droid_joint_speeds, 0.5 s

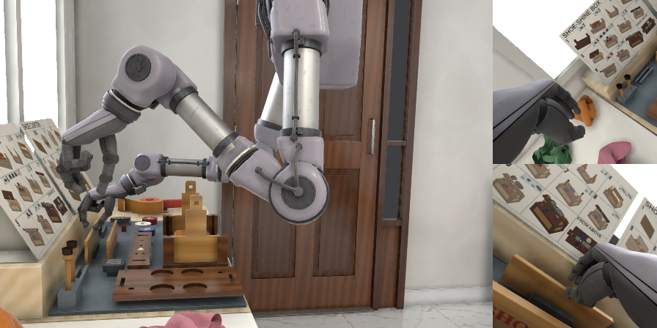R joints 9 -2 81 19 -37 -25, 591 -206 97, 33 9 -94, 91 24 34, 12, tips 15 33 124, 22 60 125, 5 60 125, -11 40 66, -27 38 59. L joints -8 16 142 11 -96 12, 380 301 293, 0 0 -100, -100 0 0, 21, tips 15 -29 124, 22 -65 125, 5 -65 125, -11 -40 66, -27 -38 59. Torso joints 584. Base. Camera 36 1125 438, 9 -99 -12, -100 -9 2

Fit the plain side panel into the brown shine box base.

[0.02, 0.01, -0.16, 0.07, 0.13, -0.08, 0.88, 0.000, 0.000, 0.000, 0.000, 0.000, 0.000, 0.000, 0.000, 0.000, 0.000, 0.000, 0.000, 0.000, 0.000, 0.000, 0.00, 0.00, 0.00, 0.00, 0.00, 0.00, 0.78, 0.000, 0.000, 0.000, 0.000, 0.000, 0.000, 0.000, 0.000, 0.000, 0.000, 0.000, 0.000, 0.000, 0.000, 0.000, 0.000, 0.000, 0.000, 0.000]
